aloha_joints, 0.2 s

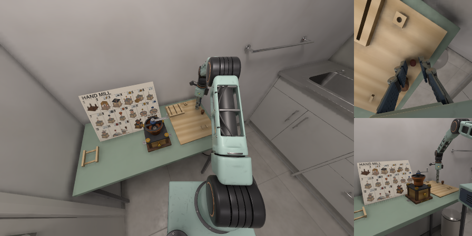R joints 1 59 -2 65 2 56 -69, 664 -30 42, 0 0 -100, 90 -43 0, 33. Torso joints 379. Base. Camera -3 135 690, 64 0 -77, 0 -100 0
[0.026, 1.028, -0.040, 1.141, 0.042, 0.970, -1.199, 0.24, 0.379, 0.000, 0.000, 0.000]

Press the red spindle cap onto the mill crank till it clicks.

[0.027, 1.041, -0.039, 1.143, 0.041, 0.958, -1.198, 0.24, 0.379, 0.000, 0.000, 0.000]
